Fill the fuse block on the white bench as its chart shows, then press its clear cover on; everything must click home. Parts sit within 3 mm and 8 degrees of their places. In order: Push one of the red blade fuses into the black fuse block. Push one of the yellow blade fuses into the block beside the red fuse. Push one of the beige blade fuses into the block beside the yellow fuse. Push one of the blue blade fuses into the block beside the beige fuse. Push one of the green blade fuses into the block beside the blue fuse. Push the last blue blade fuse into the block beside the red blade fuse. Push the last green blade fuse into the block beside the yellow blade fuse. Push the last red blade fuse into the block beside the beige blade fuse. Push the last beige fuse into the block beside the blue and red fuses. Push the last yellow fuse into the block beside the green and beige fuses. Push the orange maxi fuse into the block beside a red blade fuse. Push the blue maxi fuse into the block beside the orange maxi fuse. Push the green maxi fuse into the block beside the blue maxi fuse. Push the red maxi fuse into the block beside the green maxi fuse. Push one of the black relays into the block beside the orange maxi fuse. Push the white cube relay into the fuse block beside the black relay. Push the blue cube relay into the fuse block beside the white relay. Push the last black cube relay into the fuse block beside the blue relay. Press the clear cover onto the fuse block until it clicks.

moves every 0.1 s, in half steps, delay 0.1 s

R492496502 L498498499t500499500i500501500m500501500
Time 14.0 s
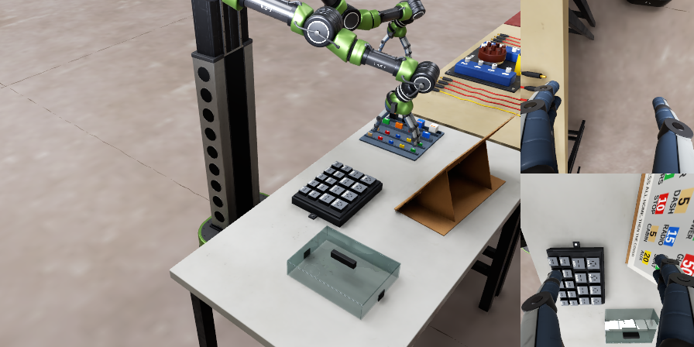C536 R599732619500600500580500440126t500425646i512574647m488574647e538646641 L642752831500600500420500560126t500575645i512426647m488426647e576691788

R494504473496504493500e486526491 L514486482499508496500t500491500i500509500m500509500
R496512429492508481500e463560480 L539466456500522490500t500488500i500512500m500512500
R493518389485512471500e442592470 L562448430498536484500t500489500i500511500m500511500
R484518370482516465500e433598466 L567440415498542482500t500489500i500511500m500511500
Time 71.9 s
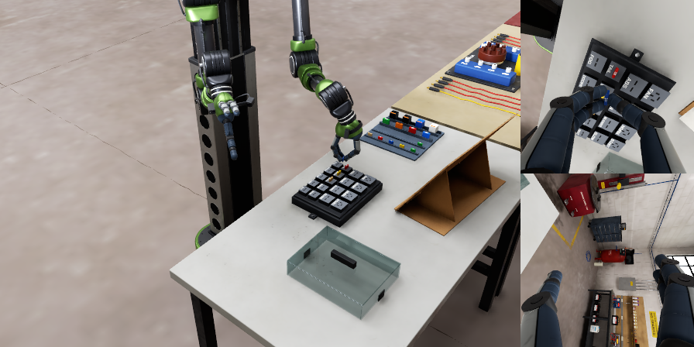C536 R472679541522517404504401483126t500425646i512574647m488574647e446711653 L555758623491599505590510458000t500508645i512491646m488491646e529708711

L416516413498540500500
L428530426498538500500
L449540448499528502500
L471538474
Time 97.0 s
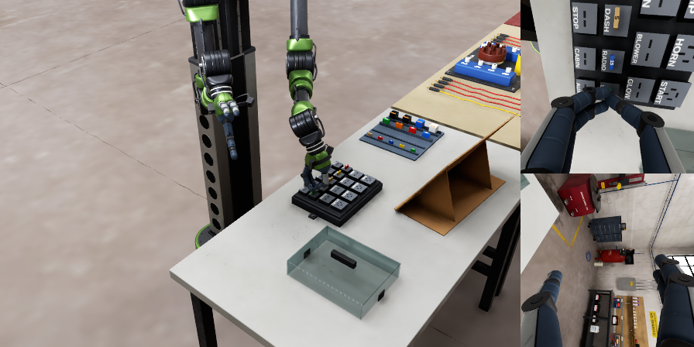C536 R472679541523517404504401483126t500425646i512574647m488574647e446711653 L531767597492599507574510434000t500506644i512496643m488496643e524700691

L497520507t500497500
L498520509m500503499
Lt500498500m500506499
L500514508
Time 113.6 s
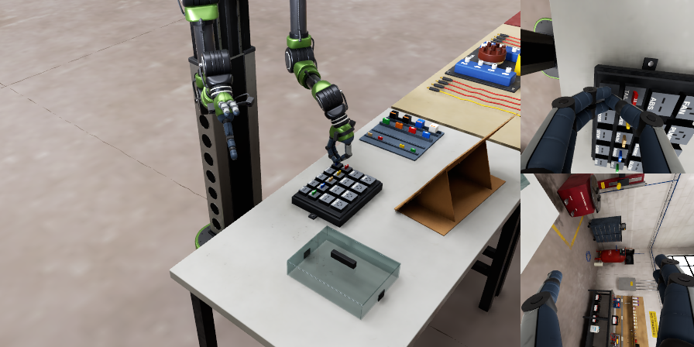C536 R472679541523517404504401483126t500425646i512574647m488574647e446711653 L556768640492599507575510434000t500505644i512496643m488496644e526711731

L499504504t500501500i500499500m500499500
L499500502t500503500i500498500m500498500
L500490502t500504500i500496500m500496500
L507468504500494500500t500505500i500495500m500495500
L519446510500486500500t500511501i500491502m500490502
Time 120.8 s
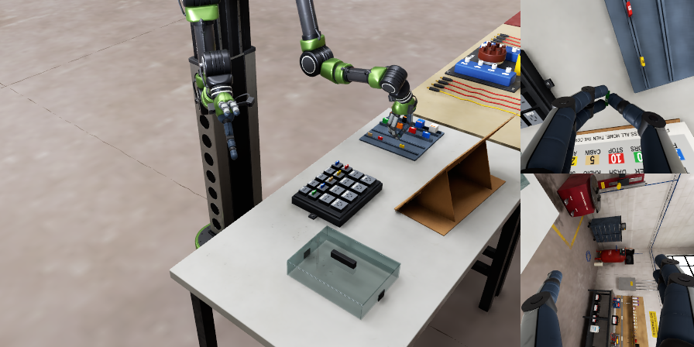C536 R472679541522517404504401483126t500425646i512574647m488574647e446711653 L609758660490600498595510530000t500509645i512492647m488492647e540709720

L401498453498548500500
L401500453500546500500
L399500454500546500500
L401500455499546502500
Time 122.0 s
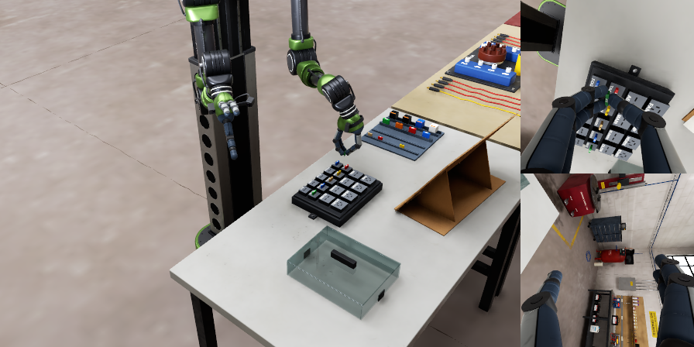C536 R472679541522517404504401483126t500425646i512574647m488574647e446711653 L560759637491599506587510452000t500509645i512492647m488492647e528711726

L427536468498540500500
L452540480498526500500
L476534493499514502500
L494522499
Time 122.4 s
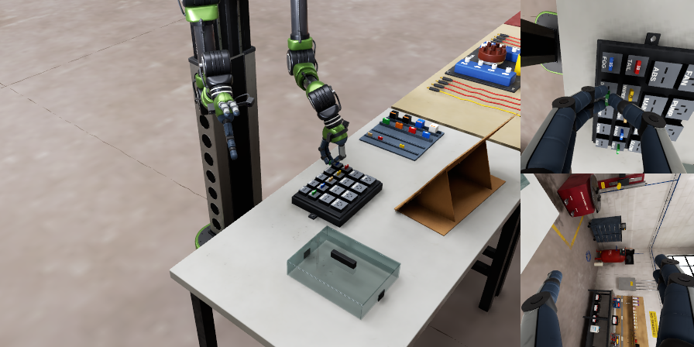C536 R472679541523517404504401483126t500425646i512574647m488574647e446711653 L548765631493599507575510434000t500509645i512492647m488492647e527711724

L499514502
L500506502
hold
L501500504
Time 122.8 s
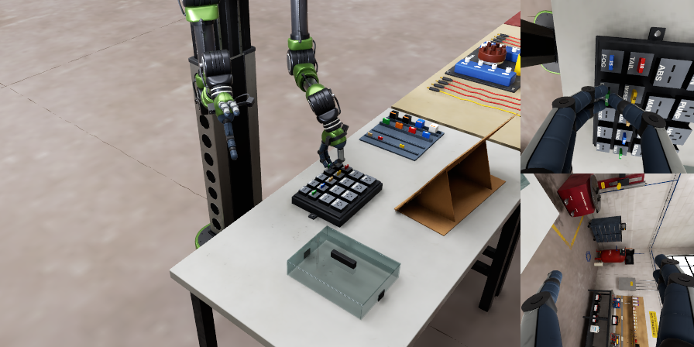C536 R472679541523517404504401483126t500425646i512574647m488574647e446711653 L548767631492599507574511434000t500509645i512492647m488492647e527711724

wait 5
L500498502
hold
hold
L500502502502502500500
L500506502
L500510502
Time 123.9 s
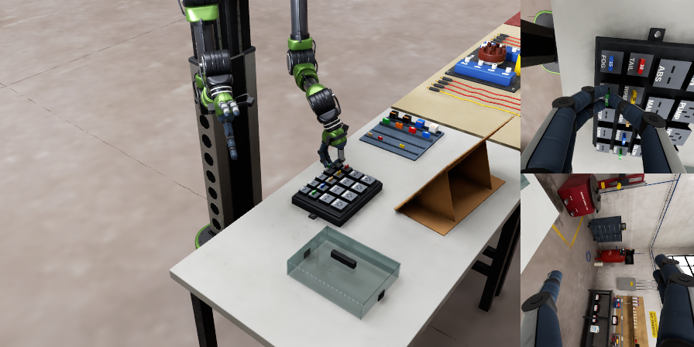C536 R472679541523517404504401483126t500425646i512574647m488574647e446711653 L548767631492599507574511433000t500509645i512492647m488492647e527711724

L500510502
L500508502
L499510502
L499512504
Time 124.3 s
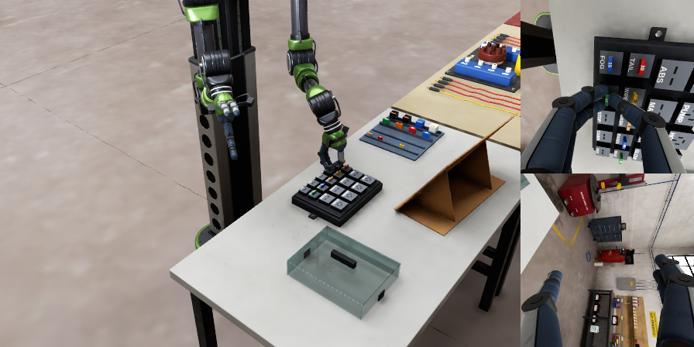C536 R472679541523517404504401483126t500425646i512574647m488574647e446711653 L548769631492599508574511433000t500509645i512492647m488492647e527711724

L499516504
L499516506
L499518506
Lt500489496i500512495
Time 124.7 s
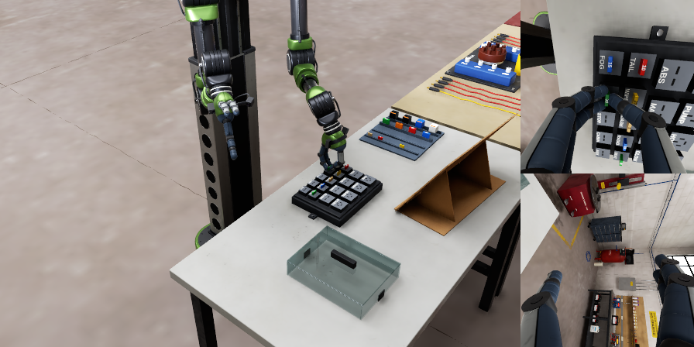C536 R472679541523517404504401483126t500425646i512574647m488574647e446711653 L548770631492599507574511433000t500508645i512492647m488492646e527711724

hold
hold
L501508504t500492497i500509496m500508497
L501504504t500497499i500503499m500503499
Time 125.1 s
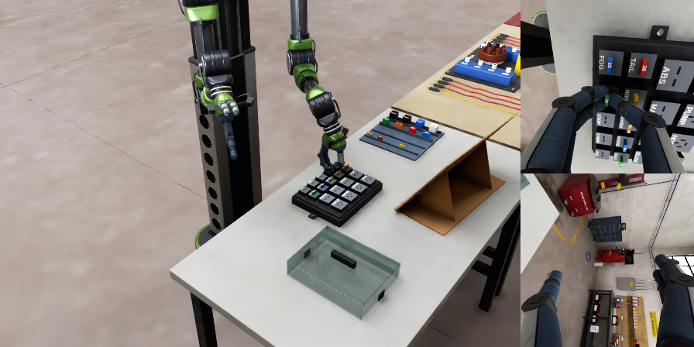C536 R472679541523517404504401483126t500425646i512574647m488574647e446711653 L548771631492599507574511433000t500508645i512492647m488492646e527711724

L501502504t500501500i500499500m500499500
L501500504t500503500i500498500m500498500
L501498504t500504500i500497500m500497500
L501496504t500505500i500497499m500497499
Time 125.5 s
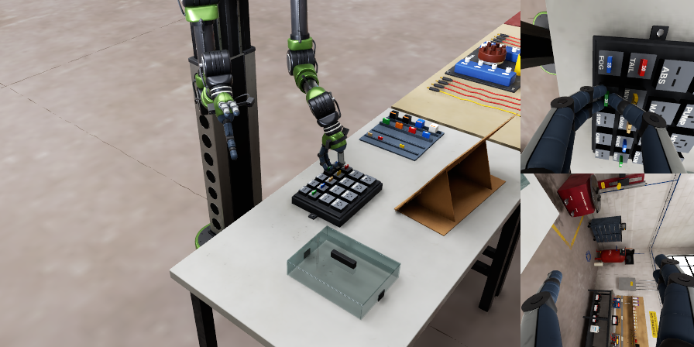C536 R472679541523517404504401483126t500425646i512574647m488574647e446711653 L548770631492599508574511433003t500510645i512490647m488489647e527711724

L500494502
L499494502i500497500m500498500
hold
hold
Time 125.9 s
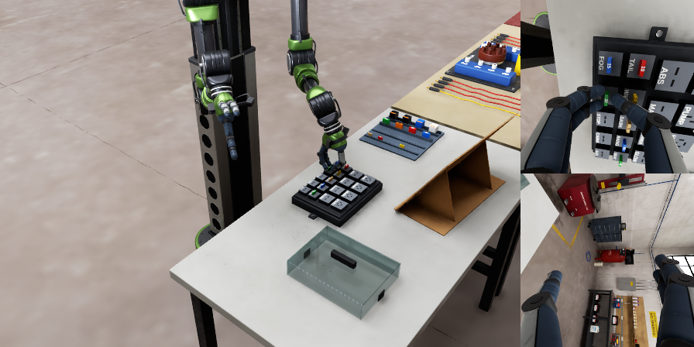C536 R472679541523517404504401483126t500425646i512574647m488574647e446711653 L548770631492599508574511433010t500514645i512487646m488487646e527711724

Lt500501501
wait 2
L499490502498498499500
L499482502
L499482502
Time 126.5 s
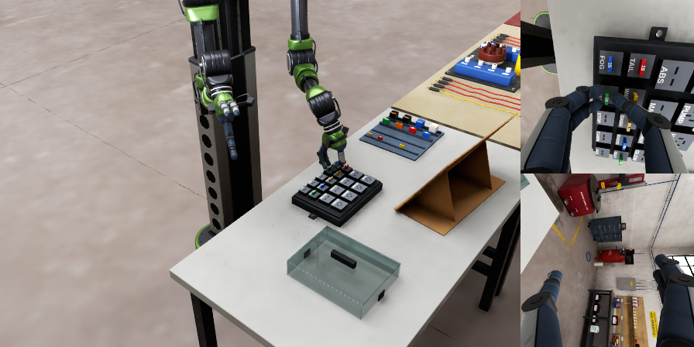C536 R472679541523517404504401483126t500425646i512574647m488574647e446711653 L548769631493599507574510434012t500515646i512486647m488486647e527711724

L498488500500498500500
hold
hold
hold
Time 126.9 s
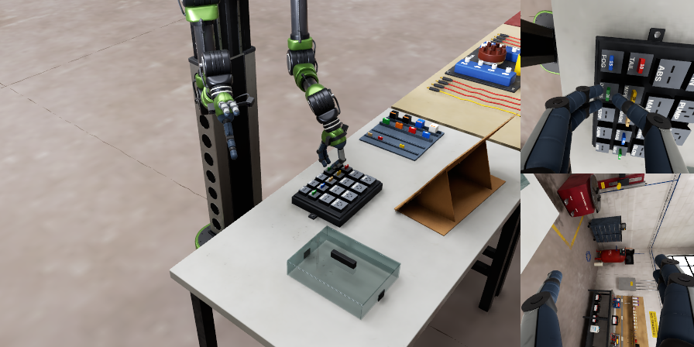C536 R472679541523517404504401483126t500425646i512574647m488574647e446711653 L548767631493599507575510434012t500515646i512486647m488486647e527711724

Lt500491498i500507498m500507498
Li500508497m500508497
Lt500491498i500508497m500508497
Li500507498m500506498
Lm500504499
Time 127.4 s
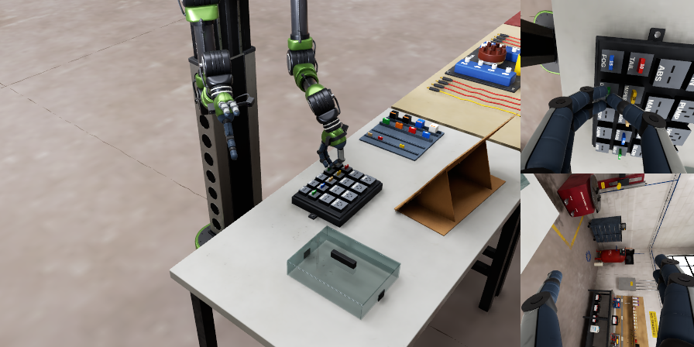C536 R472679541523517404504401483126t500425646i512574647m488574647e446711653 L548767631492599507575510434000t500506644i512494644m488494644e527711724

hold
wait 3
L501500504
L499504504
L499508504
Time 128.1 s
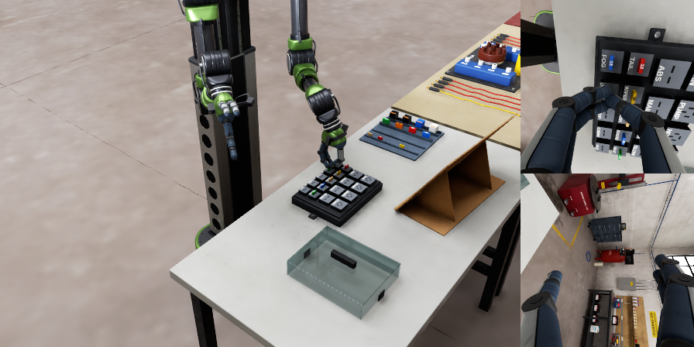C536 R472679541523517404504401483126t500425646i512574647m488574647e446711653 L548767631492599507575510434000t500506644i512496644m488496644e527711724

L499510504
L499514504
L497518507t500498499
L497518507t500497500
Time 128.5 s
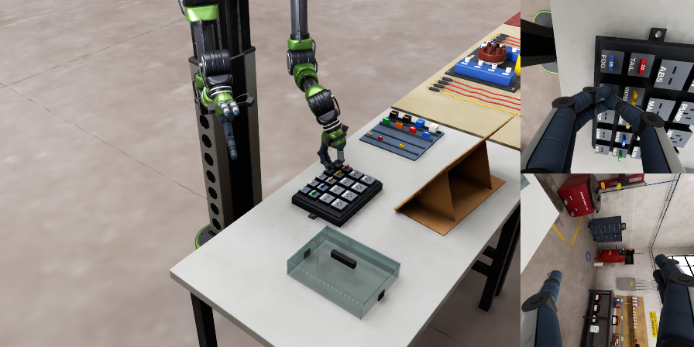C536 R472679541523517404504401483126t500425646i512574647m488574647e446711653 L548768631493599507575510434000t500505643i512495644m488495644e527711724

Lt500497500
Li500504498m500504498
Lt500497501i500506497m500507497
Lt500498501i500508496m500508496
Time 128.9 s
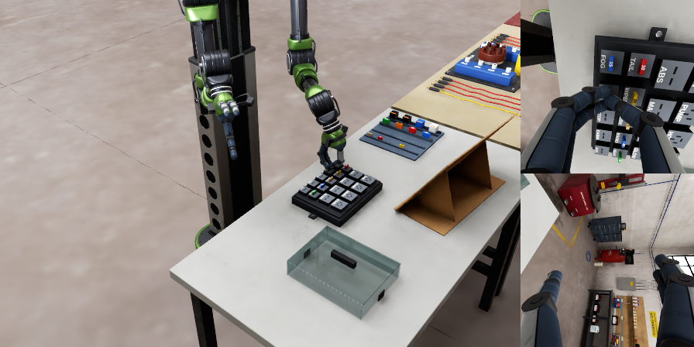C536 R472679541523517404504401483126t500425646i512574647m488574647e446711653 L548769631493600506575510434000t500504643i512495644m488494644e527711724

Lt500499500i500507497m500506497
L497510507500500500500i500502499m500502499
L499506506t500501500i500499500m500499500
L499500504t500503500i500498500m500498500
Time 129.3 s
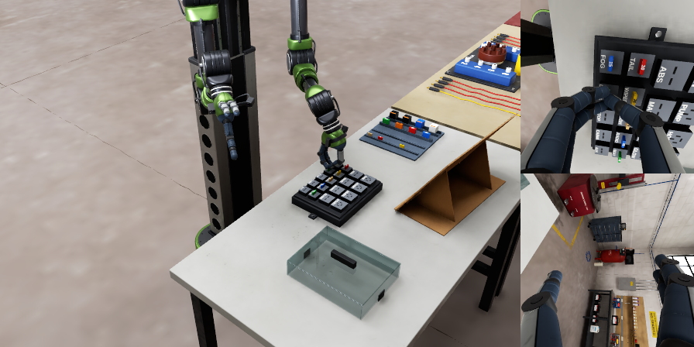C536 R472679541523517404504401483126t500425646i512574647m488574647e446711653 L548769631493600506575509434000t500504643i512494644m488494644e527711724

L501492506t500504500i500496500m500496500
L505468511500494500500t500505500i500495500m500495500
L515446519500486500500t500512501i500492501m500492501
L537442543500468500500t500511502i500492502m500492502
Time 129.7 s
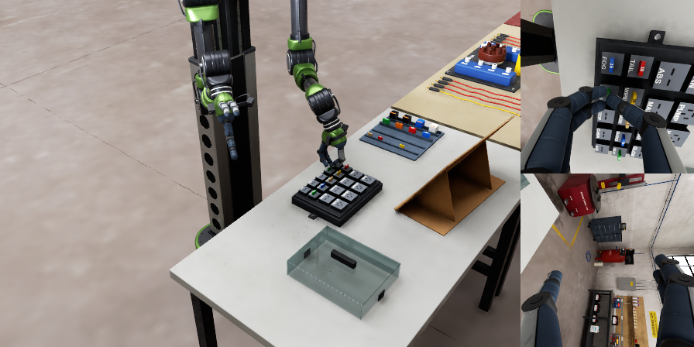C536 R472679541523517404504401483126t500425646i512574647m488574647e446711653 L549765632493600506577509437004t500510643i512489645m488489644e527711725

L561458568500452500500
L578478591500440500500i500496501m500496501
L586490599500436500500t500502501m500498501
L587496603502434500500
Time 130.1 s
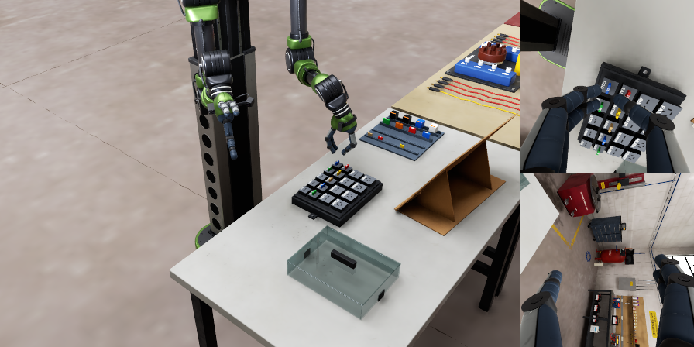C536 R472679541523517404504401483126t500425646i512574647m488574647e446711653 L559759643491600504591510459017t500518645i512483646m488483646e526711730

L587498601502434500500
L589500601502432500500
L589500601502432500500
L589500601502432500500
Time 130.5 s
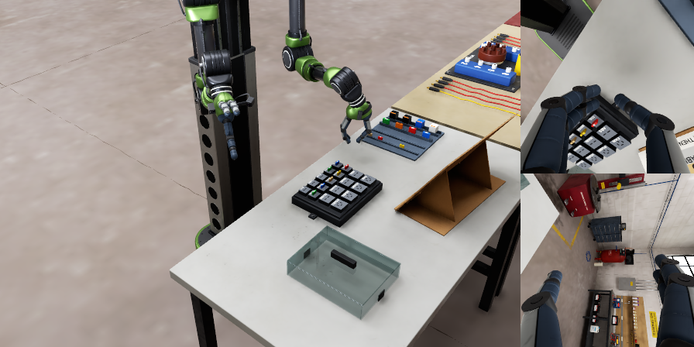C536 R472679541523517404504401483126t500425646i512574647m488574647e446711653 L574759660490599500599510497019t500519646i512482646m488482647e524711737

L587500603502434500500
L587500603500434500500
L587502601501434498500
L587510601501434498500
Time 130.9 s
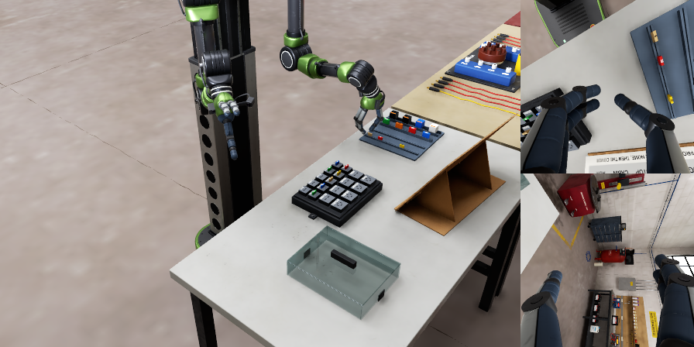C536 R472679541523517404504401483126t500425646i512574647m488574647e446711653 L591759679490599495591511541019t500519646i512482646m488482647e523711739

L584520596501434498500
L572538582502440500500
L553554562502450500500
L531554536502468500500
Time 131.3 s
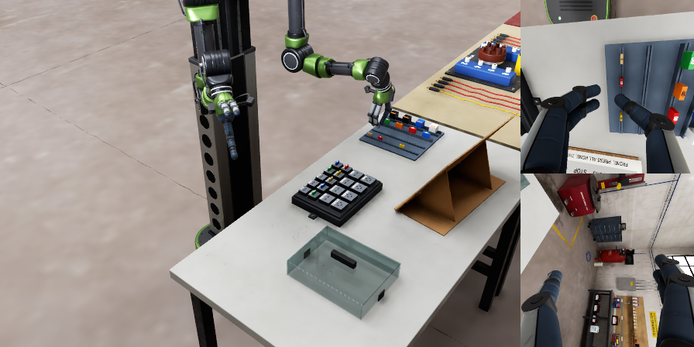C536 R472679541523517404504401483126t500425646i512574647m488574647e446711653 L603765694492599492570511570019t500519646i512482646m488482647e525711736

L514542517
L503524505
L499514502
hold
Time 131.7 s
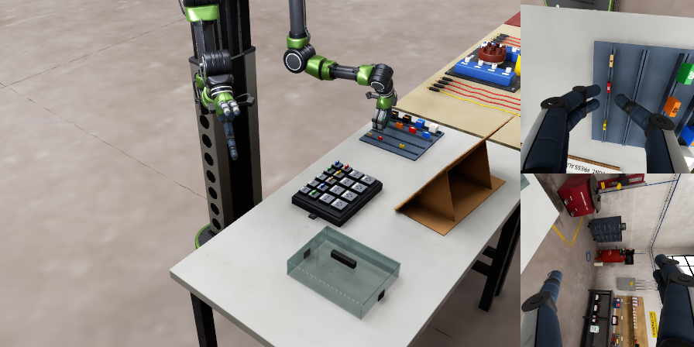C536 R472679541523517404504401483126t500425646i512574647m488574647e446711653 L605770696493599492565510575019t500519646i512482646m488482647e526711736

hold
hold
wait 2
L500520500500498500500t500498499i500501500m500502499
L502540500498496500500t500494498i500503499m500504499
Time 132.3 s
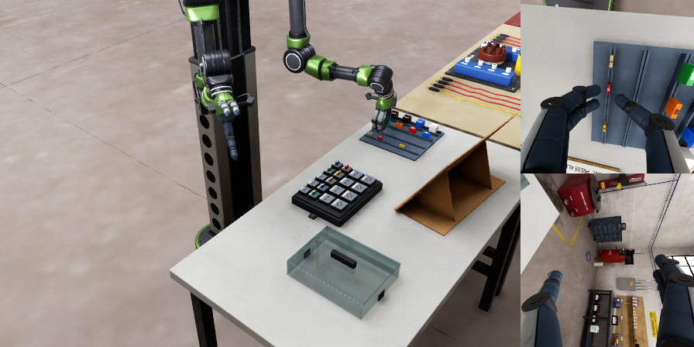C536 R472679541523517404504401483126t500425646i512574647m488574647e446711653 L605771696493599492565510575019t500519646i512482646m488482647e526711735

L502548500t500498500i500501500m500501500
L500542500t500496499i500503499m500503499
L500528500t500502501i500500501m500499501
L499516502
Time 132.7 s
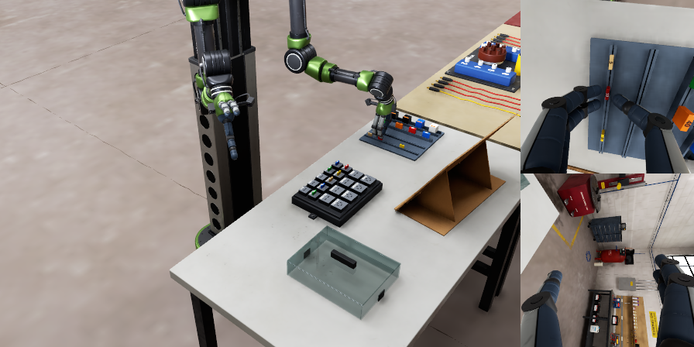C536 R472679541523517404504401483126t500425646i512574647m488574647e446711653 L605779695493599492564511576013t500515644i512485646m488485646e527711735

L499506502m500499501
hold
hold
hold
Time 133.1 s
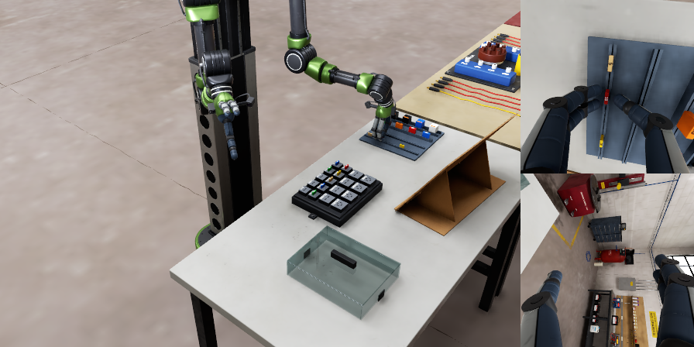C536 R472679541523517404504401483126t500425646i512574647m488574647e446711653 L605780695493599492564511576016t500517645i512484647m488484647e527711735

Lt500496500i500505500m500505500
Lt500495500
Li500506500m500506500
Lt500495500i500506500m500506500
Lt500495500i500506500m500506500
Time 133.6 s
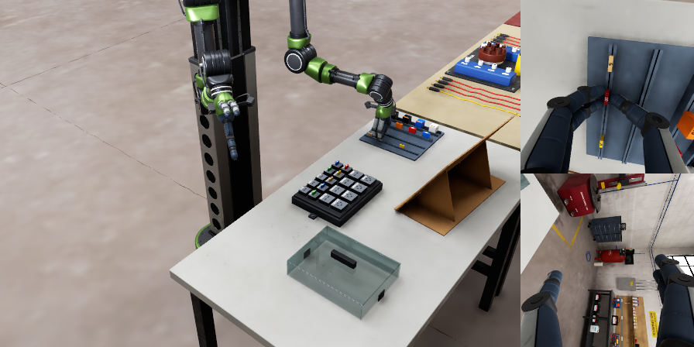C536 R472679541523517404504401483126t500425646i512574647m488574647e446711653 L605780695493599492564511576006t500512645i512489647m488489647e527711735

Lt500495500i500506499m500506499
Lt500498499i500503499m500503499
Lt500493496i500506497m500506497
Lt500488494i500509495m500509495
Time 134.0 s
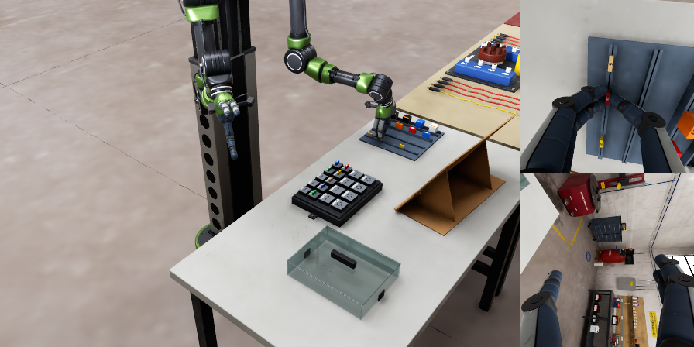C536 R472679541523517404504401483126t500425646i512574647m488574647e446711653 L605780695493599492564511576001t500511646i512492647m488492647e527711735

Lt500488494i500509495m500510495
L500494502500502500500t500488494i500510495m500511495
L500466502500508500500i500510496
L498434500500514500500
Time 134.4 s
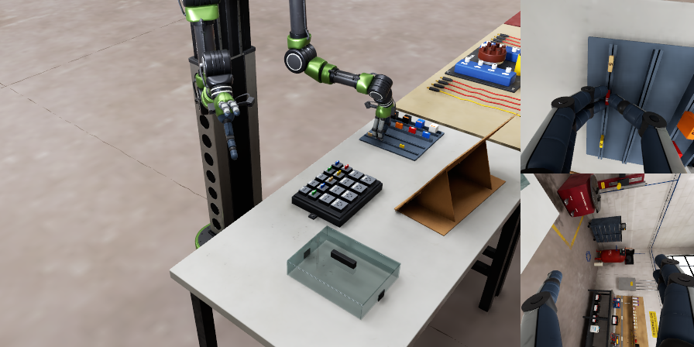C536 R472679541523517404504401483126t500425646i512574647m488574647e446711653 L605780695493599492564511576000t500509645i512492646m488492647e527711735

L490408492500526498500t500489495
L479402478500538500500
L460416458500546500500
L445436439500548500500
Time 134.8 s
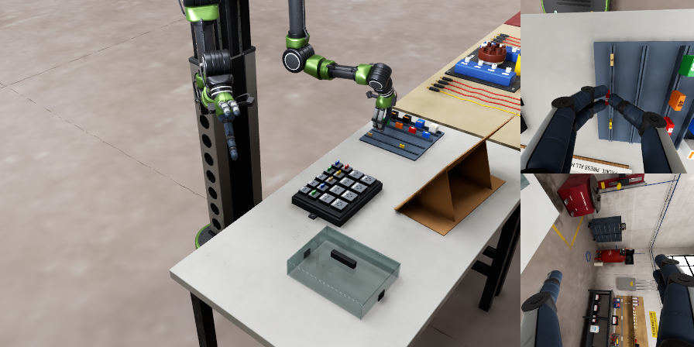C536 R472679541522517404504401483126t500425646i512574647m488574647e446711653 L604765693492599493576511564000t500509644i512492647m488492647e524711737

L431462425500546500500
L426478419500546500500
L423492417500546502500
L423496415499548502500
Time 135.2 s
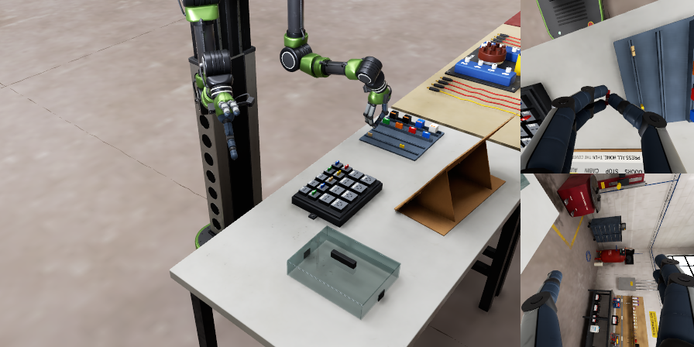C536 R472679541522517404504401483126t500425646i512574647m488574647e446711653 L592758680491600496591510540000t500509644i512492647m488492647e523711739

L423500415499548502500
L423500415498548500500
L423500415498546500500
L421500416498546500500
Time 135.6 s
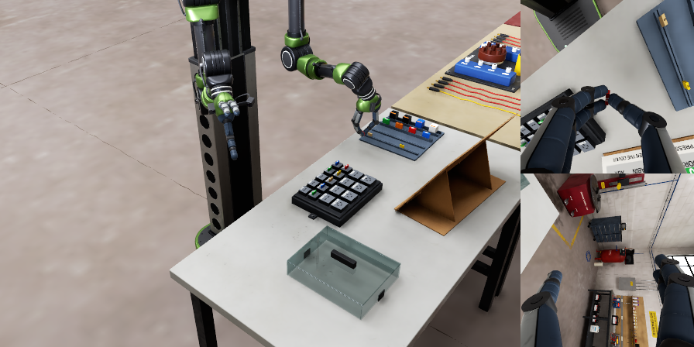C536 R472679541522517404504401483126t500425646i512574647m488574647e446711653 L579758665490600499599510513000t500509644i512492647m488492647e524711737

L423498415498546500500
L423498415498548500500
L423498417499548502500
L423500415499548502500
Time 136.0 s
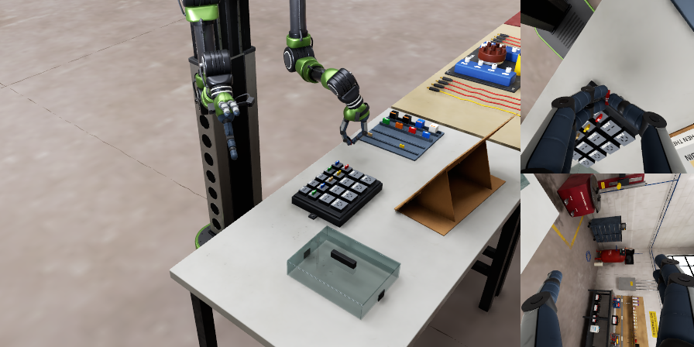C536 R472679541522517404504401483126t500425646i512574647m488574647e446711653 L566758650491600502598510485000t500509644i512492647m488492647e526711732

L423500417498546500500
L423500415498546500500
L421504418500546500500
L424510419500546502500
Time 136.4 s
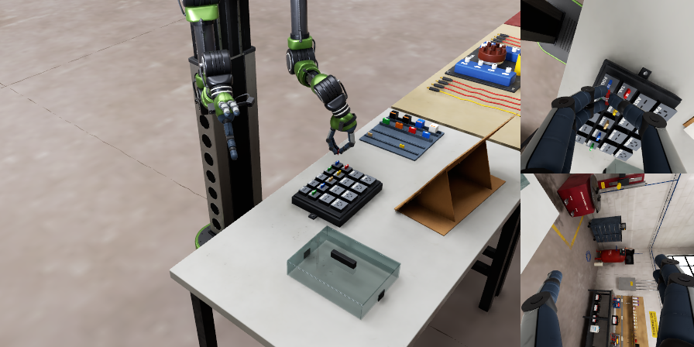C536 R472679541522517404504401483126t500425646i512574647m488574647e446711653 L553758636491600505590510458000t500509644i512492647m488492647e527711724

L432524427498544500500
L443536439498540500500
L462540461498526500500
L482534484
